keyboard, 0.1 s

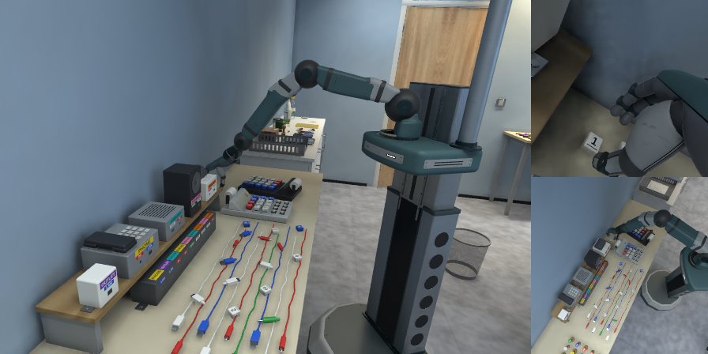R -194 502 1322, -4 100 -6, -93 -1 36, 48, tips 15 15 124, 24 78 125, 6 78 126. Base. Camera 1373, 2 32 95, 100 -5 0

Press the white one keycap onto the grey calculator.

> f8
